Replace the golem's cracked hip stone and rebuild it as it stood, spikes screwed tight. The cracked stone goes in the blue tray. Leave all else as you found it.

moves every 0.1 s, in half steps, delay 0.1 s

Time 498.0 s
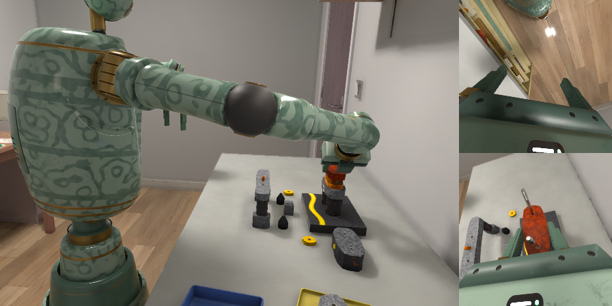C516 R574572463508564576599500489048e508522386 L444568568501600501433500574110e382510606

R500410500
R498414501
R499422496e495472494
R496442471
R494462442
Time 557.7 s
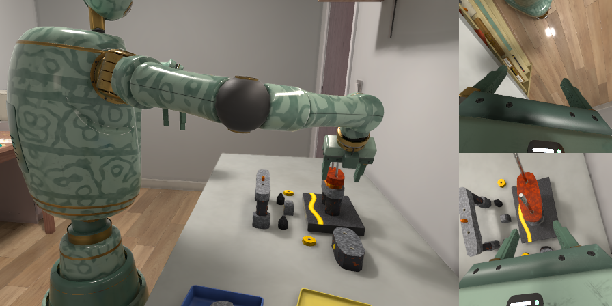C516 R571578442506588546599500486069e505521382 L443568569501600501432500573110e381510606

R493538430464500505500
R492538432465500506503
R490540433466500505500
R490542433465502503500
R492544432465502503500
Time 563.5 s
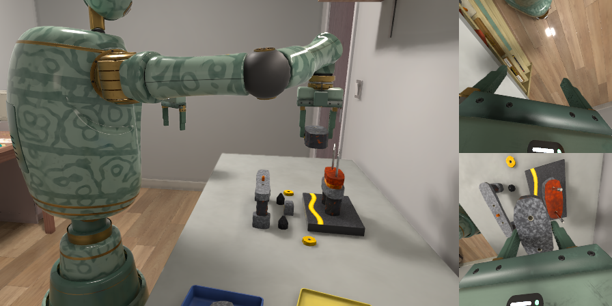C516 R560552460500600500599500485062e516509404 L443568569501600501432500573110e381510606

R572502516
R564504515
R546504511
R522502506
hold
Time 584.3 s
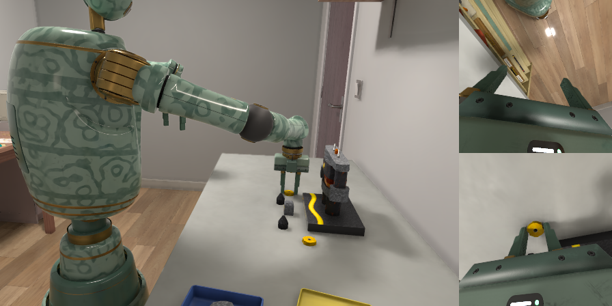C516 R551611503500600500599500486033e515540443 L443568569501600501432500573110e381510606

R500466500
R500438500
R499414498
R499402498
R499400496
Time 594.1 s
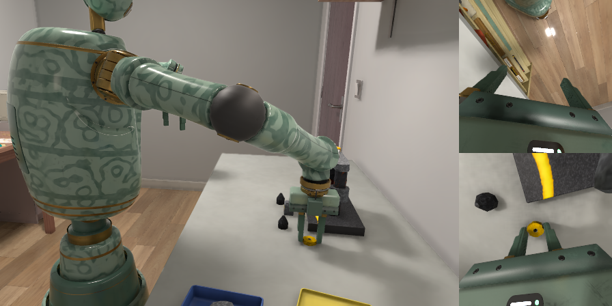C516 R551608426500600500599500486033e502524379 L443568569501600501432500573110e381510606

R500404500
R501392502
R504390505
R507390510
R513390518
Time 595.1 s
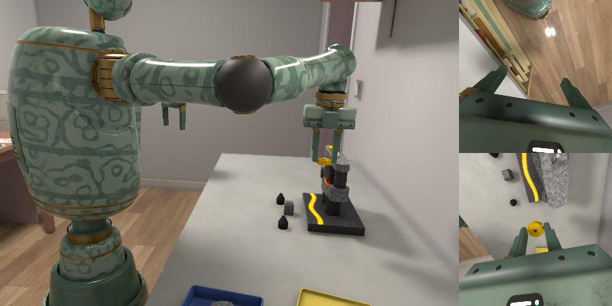C516 R559557435499600501599501486033e509511388 L443568569501600501432500573110e381510606

R561462572
R550482560
R535494541
R518500521
hold
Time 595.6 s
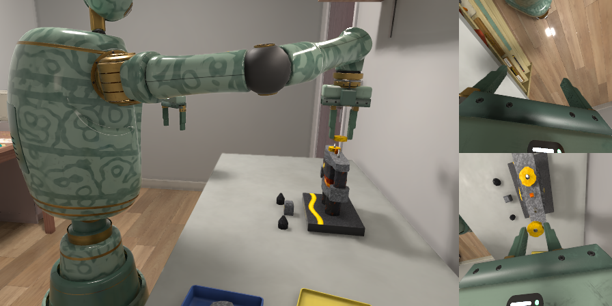C516 R572550450499600500599501486033e517507405 L443568569501600501432500573110e381510606

hold
hold
hold
hold
hold
R500510507
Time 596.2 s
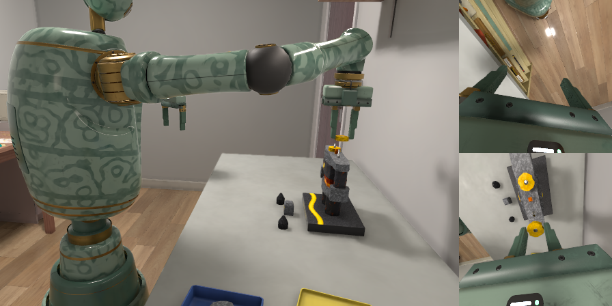C516 R572551451500600501599500486033e517508405 L443568569501600501432500573110e381510606

R503522518
R503530520
R501528519
R500518510
R500506503
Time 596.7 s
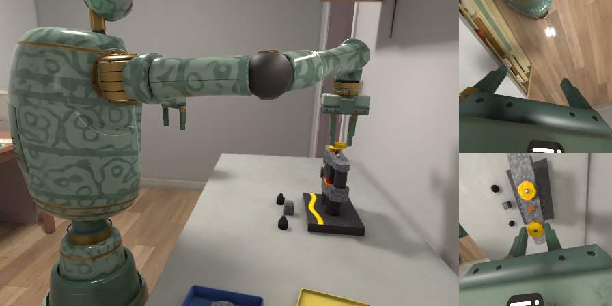C516 R573557455500600500599500486033e518511408 L443568569501600501432500573110e381510606

R499504498
R499506498
R500508500
R500508500
hold
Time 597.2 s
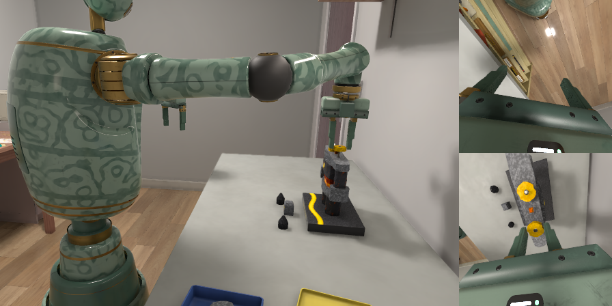C516 R573559455500600500599500486033e518512408 L443568569501600501432500573110e381510606

hold
R497498500
hold
hold
R500512500
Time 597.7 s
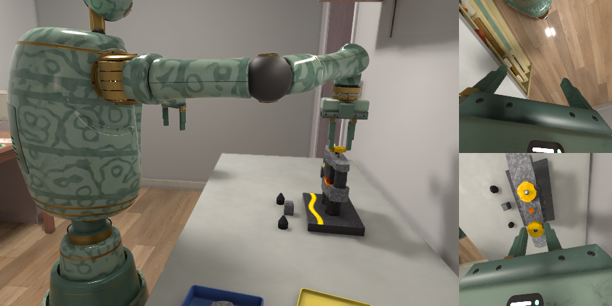C516 R573559455500600501599500486033e518512408 L443568569501600501432500573110e381510606

R500524500
R499526498
R499518498
hold
hold
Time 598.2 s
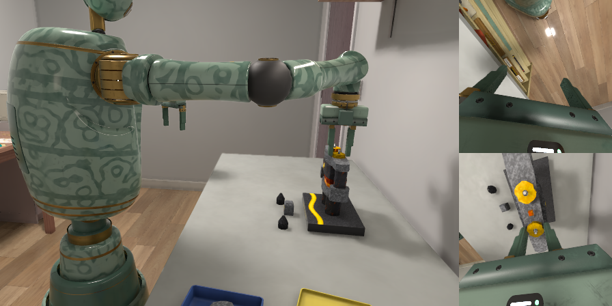C516 R573563455500600500599500486033e518514408 L443568569501600501432500573110e381510606

R500506500
hold
R500506500500500500514
hold
hold
R499498498
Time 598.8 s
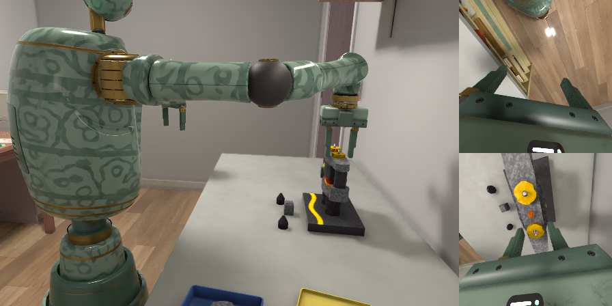C516 R573564455500600500599500486047e518514408 L443568569501600500432500573110e381510606

R499496498
R499488498
R497476502500496500500
R482462516500478500500
R465458533500454500497
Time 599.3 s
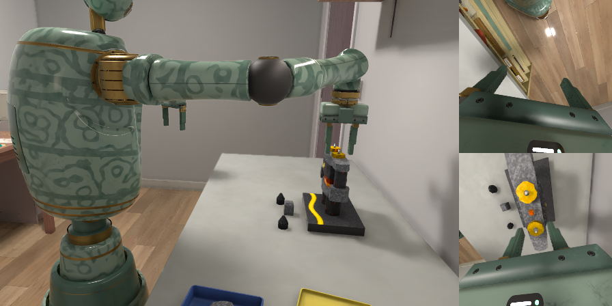C516 R571560456500600501600500492047e518512408 L443568569501600501432500573110e381510606

R446480552499426498500
R432510566497408500500
R430534570498404501500
R433548567500408503497
R436562562501414502500
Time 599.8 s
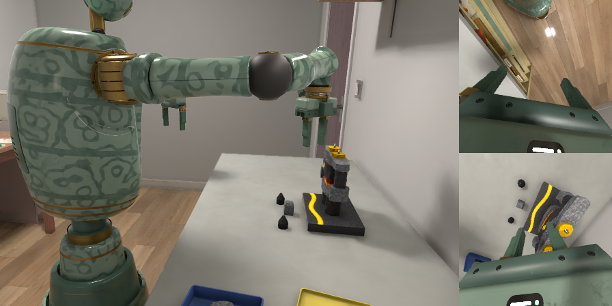C516 R557561470500600499582500557041e518511409 L443568569501600501432500573110e381510606

R443572554501422502500
R450582547501434502500
R459590538500444500500
R468596531502458499500
R478594521502472499500e498552521
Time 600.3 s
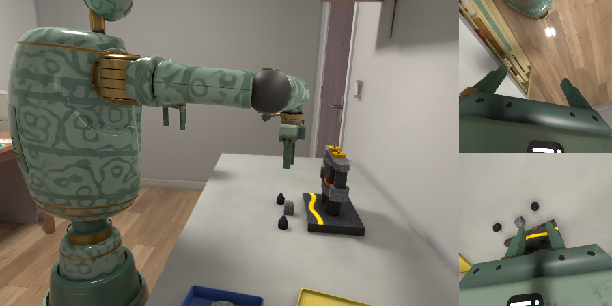C516 R544585484500600500530500595041e519521417 L443568569501600501432500573110e381510606

R488576511500484500500e495544514
R495550504
R498524501
hold
hold
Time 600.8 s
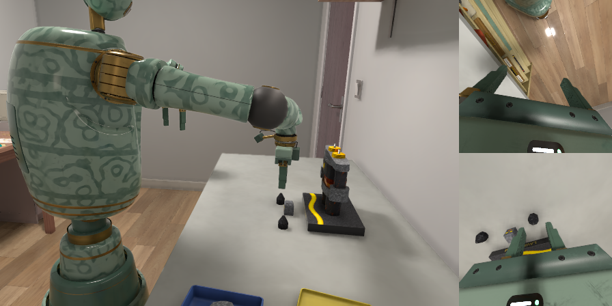C516 R542597486500600500523500597041e519528419 L443568569501600501432500573110e381510606

R499498498
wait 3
R496508495501494502500
R493520490501488502500
R494544492500490500500
R496562498
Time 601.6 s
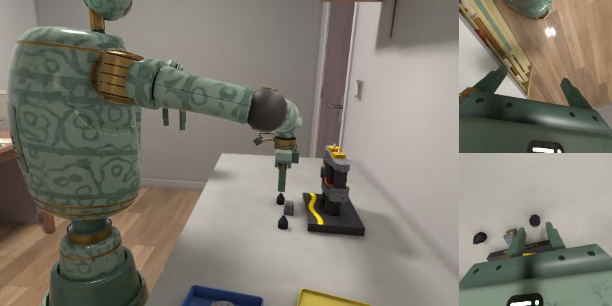C516 R541602484500600500517500599041e518530418 L443568569501600501432500573110e381510606

R497552500
R498530501
R500510500
hold
hold
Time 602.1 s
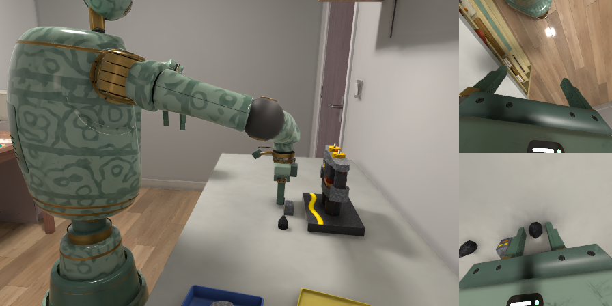C516 R541610484500600500517500599041e517534420 L443568569501600501432500573110e381510606

R500498500502500499479
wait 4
R499498498500500500493
hold
R500500500500500500504
hold
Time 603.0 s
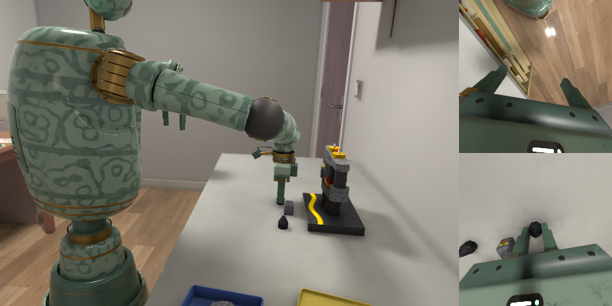C516 R541610484500600500517500599025e517534419 L443568569501600501432500573110e381510606

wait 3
R497492500
R499478498
R503446498
R506416498
R514398495
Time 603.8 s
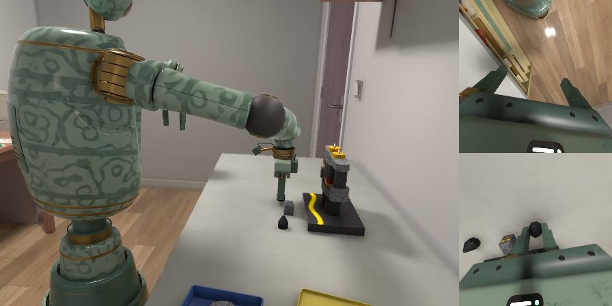C516 R542602484500600501517499599025e518528417 L443568569501600501432500573110e381510606

R523392491
R534392485498498501500
R543396483
R551402482
R559406479
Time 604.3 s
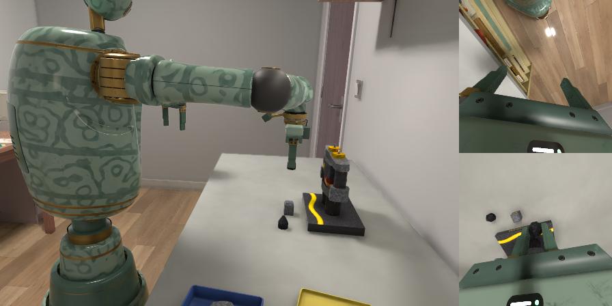C516 R550575481500600501516499599025e519514416 L443568569501600501432500573110e381510606

R569412476500498500500
R575420474
R583430471499498498500
R585440470
R569462476499498498500
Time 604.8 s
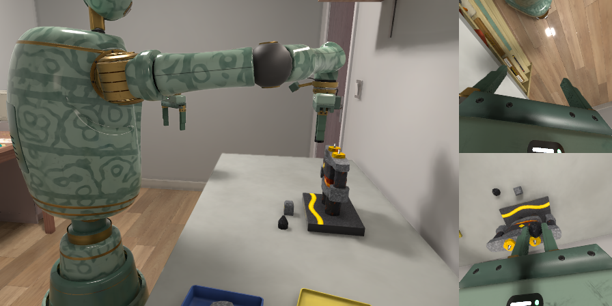C516 R569554474499600501515499599025e519503424 L443568569501600501432500573110e381510606

R549480481
R526492491
R509498496
hold
hold
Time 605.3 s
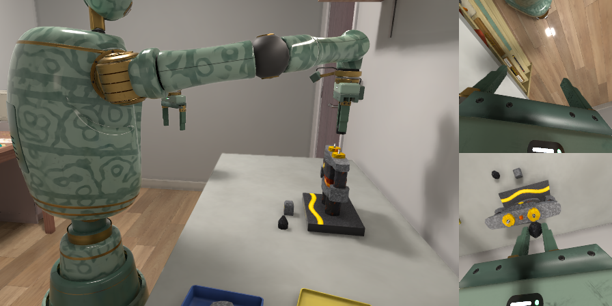C516 R578549471500600501514500599025e519501430 L443568569501600501432500573110e381510606

hold
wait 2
R493512500
R486524501
R484530499
R487526500
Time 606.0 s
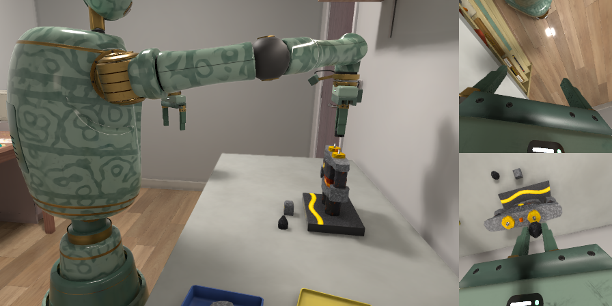C516 R577553471500600500514500599025e520504426 L443568569501600500432500573110e381510606

R491516502
R496506501
R497504500
R499506498
R500508500
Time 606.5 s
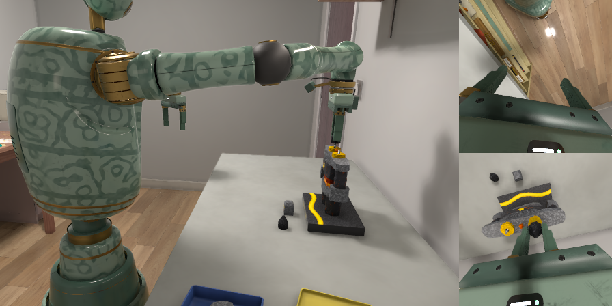C516 R575557471500600500514500599025e520505425 L443568569501600501432500573110e381510606

R500508500
hold
hold
hold
R499506498
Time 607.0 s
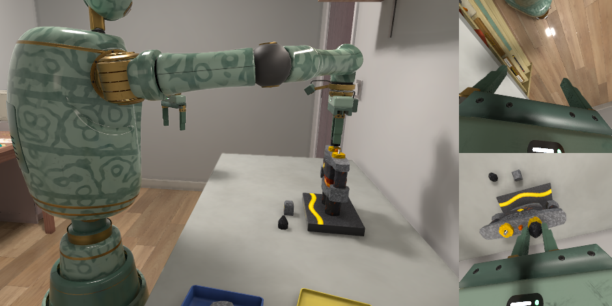C516 R575558471500600500514500599025e520506425 L443568569501600501432500573110e381510606

R500512500500506500500
R500510500500534500500
R500506500498564501500
R499506498500588500500e503514498
R499506498500602500500
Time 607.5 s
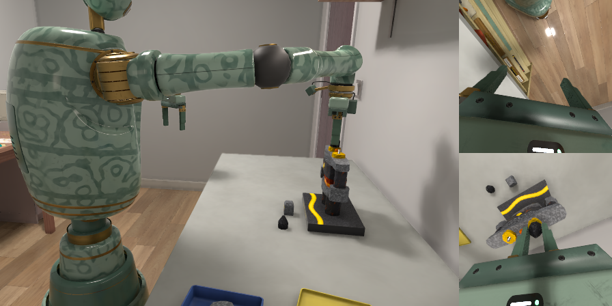C516 R575559471500600500544500590025e520507425 L443568569501600501432500573110e381510606

R499506498500608500500
R499506498500610500500
R499506498501610502500
R499506498501610502500
R499506498500610500500
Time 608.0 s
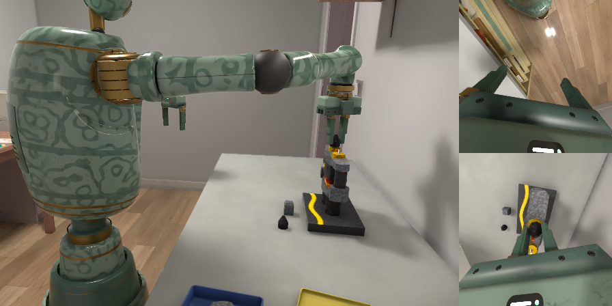C516 R575559472500600500600500505025e520509425 L443568569501600500432500573110e381510606

R499506498501610502500
R499506498501608502500
R499506498501610502500e499524498
R497506500501610502500
R497506500503610500500
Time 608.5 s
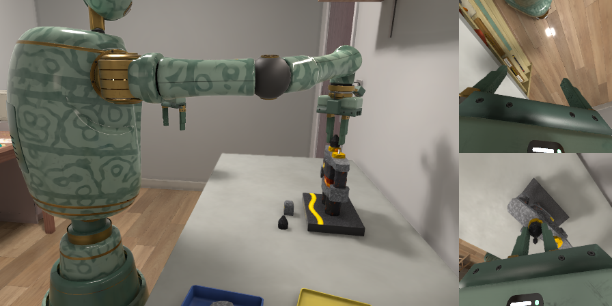C516 R575559471500600499560499420025e520513425 L443568569501600500432500573110e381510606

R497506500503610500500
R497506500503610500500
R497506500501610502500
R497506500503610500500
R497506500503608500500e499508496
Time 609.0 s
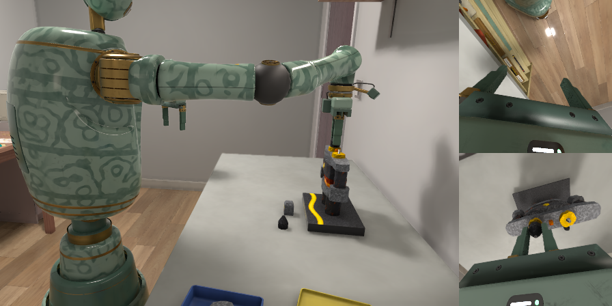C516 R575559471500600499466499406025e520515426 L443568569501600501432500573110e381510606

R497506500503610500500e501500494
R498506501503610500500
R498506501503610500500e499504496
R498506501502608499500
R498506501502610499500e498506494
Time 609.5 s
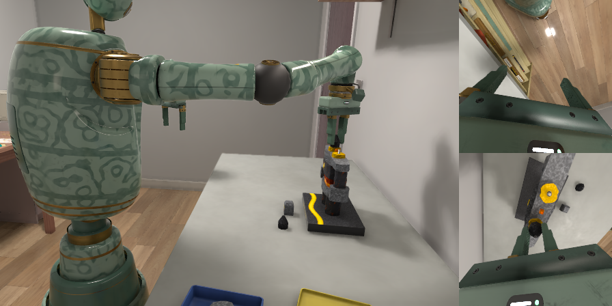C516 R575559471499600499403499476025e520515426 L443568569501600501432500573110e381510606

R498506501502610499500
R500506500502610499500e498506494
R500506500502608499500
R500506500502606499500
R500506500502600499500
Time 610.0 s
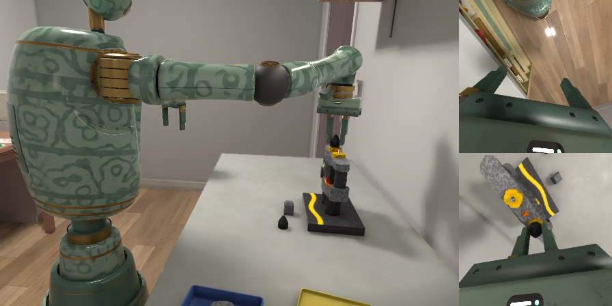C516 R575559471499600500426500567025e520516426 L443568569501600501432500573110e381510606

R500506500502584499500
R500506500500550500500
R500506500500520500500
hold
hold
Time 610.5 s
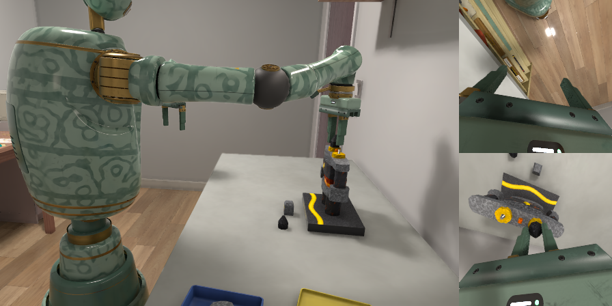C516 R575559471500600500458500591025e520517427 L443568569501600501432500573110e381510606

R500506500500500500514
hold
hold
hold
R499498498500494500500
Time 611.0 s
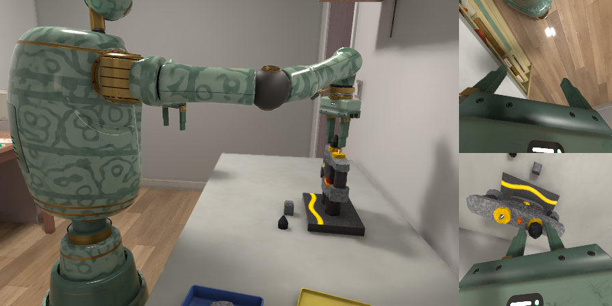C516 R575560472500600500458500591039e520518427 L443568569501600501432500573110e381510606

R499498498500466500500
R500500500500434500500
R500500500500408500500
R499498498500394500500
R499496498500390500500
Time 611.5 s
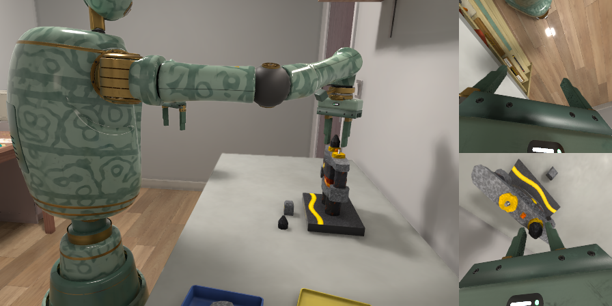C516 R575560471499600500413500549039e520515426 L443568569501600501432500573110e381510606

R499498498499388498500
R498498501500388497500
R498500501500388500500
R500498500500390500500
R500498500500390500500
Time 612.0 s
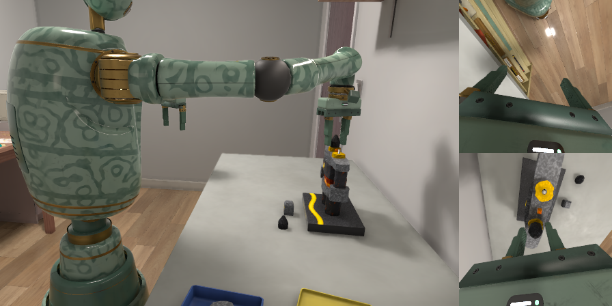C516 R575560471500600500412500452039e520512425 L443568569501600501432500573110e381510606

R499498498500388500500
R497498500500388500500
R499498498500388500500
R500498500500388500500
R500500500499388498500
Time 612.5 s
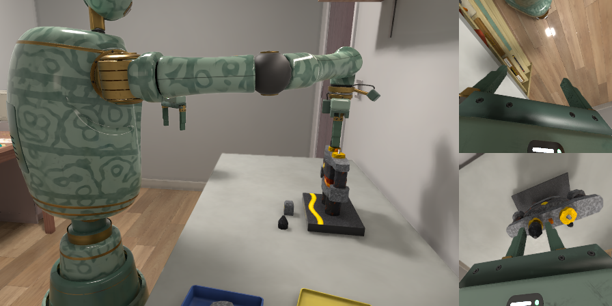C516 R575560471500600500494500400039e520509425 L443568569501600501432500573110e381510606

R498500501499388498500
R499498498500390500500
R499498498500388500500
R499498498500388500500
R499498498500388500500
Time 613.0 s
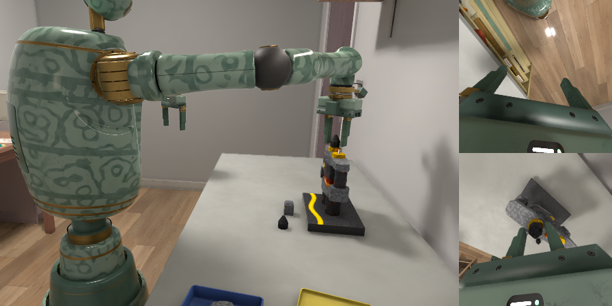C516 R575560471500600500582500442039e520507425 L443568569501600501432500573110e381510606

R498498501500388500500
R500498500500390500500
R500500500500390500500
R499500498500388500500
R497498500500388500500
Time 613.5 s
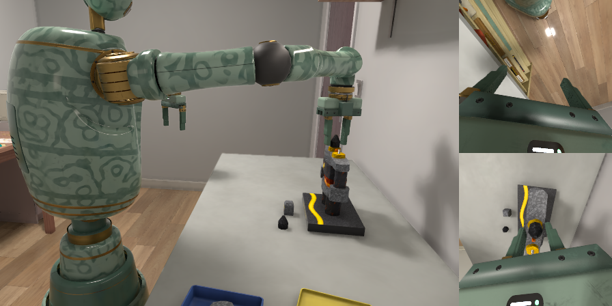C516 R575560471500600500592500539039e520505425 L443568569501600501432500573110e381510606

R497498500500390500500
R500498500500400500500
R500500500500414500500
R500498500500448500500
hold
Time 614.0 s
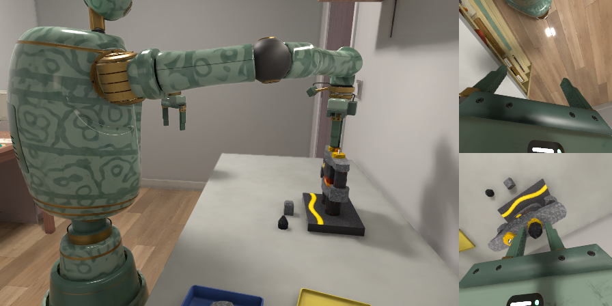C516 R575560472500600500536500593039e519503425 L443568569501600501432500573110e381510606

hold
hold
R499500498500500500484
hold
hold
hold
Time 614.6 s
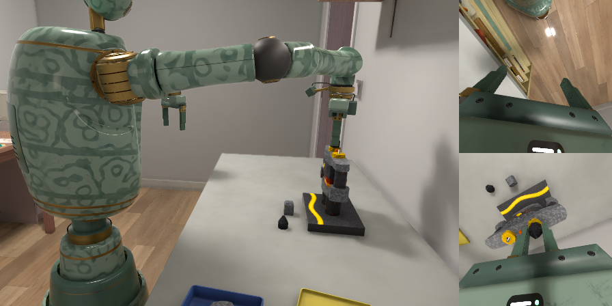C516 R575560471500600500535500594026e519503425 L443568569501600501432500573110e381510606

R499498498500520500500
R499498498500552500497
R499500498500582500500
R499500498500600500500
R499500498500608500500
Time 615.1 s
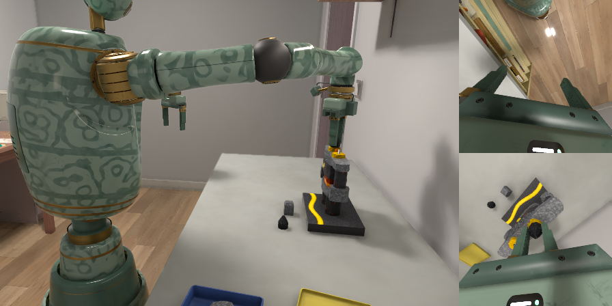C516 R575560471500600500571500571025e520504425 L443568569501600501432500573110e381510606

R499500498500612500500
R499500498500612500500
R499500498500612500500e502514499
R499500498500612500500
R499500498500612500500
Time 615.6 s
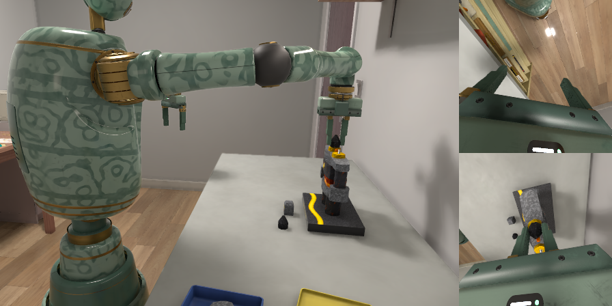C516 R575560472500600500595500468025e520506425 L443568569501600500432500573110e381510606

R499500498500610500500
R499500498500612500500
R497500500502612499500
R497500500502612499500
R497500500501612502500
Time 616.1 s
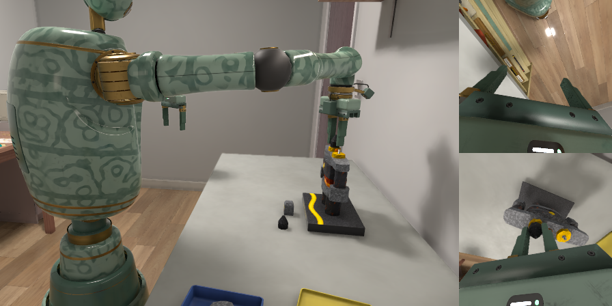C516 R575560471501600500523500403025e520508425 L443568569501600501432500573110e381510606

R497500500501612502500
R497500500502612499500
R497500500502612499500
R497500500503612500500
R497500500503612500500
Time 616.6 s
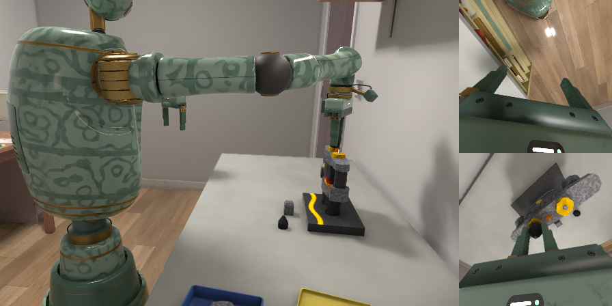C516 R575560471500600499430500429025e520511425 L443568569501600501432500573110e381510606

R498500501503612500500
R498500501502612499500
R498500501502612499500
R498500501502610499500
R498500501502610499500
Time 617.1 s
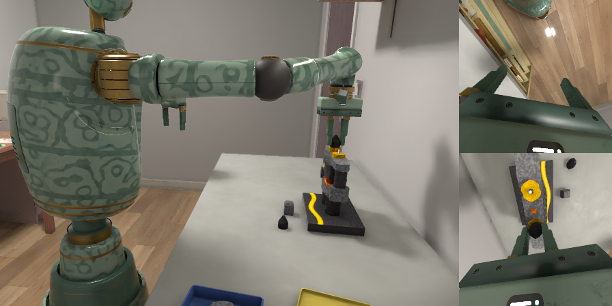C516 R575560471500600499403500522025e520513425 L443568569501600501432500573110e381510606

R500500500502612499500e500520500
R500500500502606499500
R500500500502594499500
R500500500502570499500
R500500500502534499500
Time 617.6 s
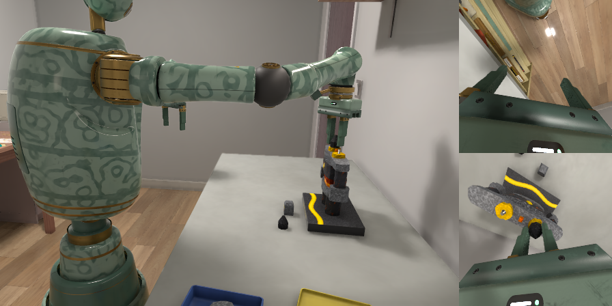C516 R575560471499600500454500589025e520517426 L443568569501600501432500573110e381510606

hold
hold
R500500500500500500514
hold
hold
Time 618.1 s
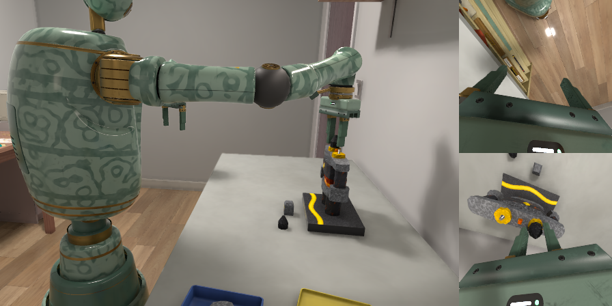C516 R575560471499600500458500591039e520517426 L443568569501600501432500573110e381510606

hold
R499498498502494499500
R499498498502464499500
R499498498500432500500
R498498501499408498500
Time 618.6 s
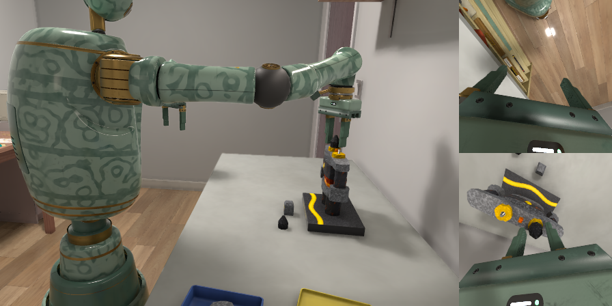C516 R575560471500600500437500578039e520516425 L443568569501600501432500573110e381510606

R498498501500394500500
R500498500500390500500
R499500498500390500500
R499498498499388498500
R499498498499388498500
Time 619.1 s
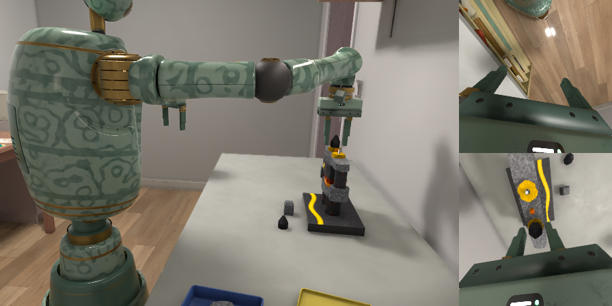C516 R575560471500600500400500490039e520513425 L443568569501600501432500573110e381510606

R500498500500388500500
R500500500500388500500
R500500500500390500500
R499498498499388498500
R497498500499388498500
